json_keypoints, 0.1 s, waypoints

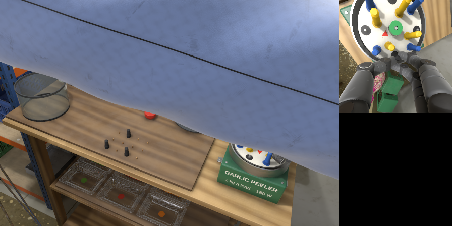R 794 -557 151, 23 11 -97, 97 -10 22, 0, tips 0 -9 174, 15 16 178, -15 -1 172. Camera 114 -702 752, 57 53 -63, 72 -69 7
{"arm": {"points": [765.9, -570.2, 266.8, 784.2, -556.4, 148.6, 803.6, -558.4, 153.0], "thumb": [0.0, -8.6, 174.2], "index": [15.2, 15.7, 178.0], "middle": [-15.2, -1.4, 172.5]}}

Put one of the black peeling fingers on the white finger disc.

{"arm": {"points": [765.0, -569.2, 253.1, 783.0, -555.5, 134.8, 802.4, -557.4, 139.3], "thumb": [0.0, 27.3, 149.3], "index": [15.2, -21.2, 159.2], "middle": [-15.2, -20.9, 159.8]}}
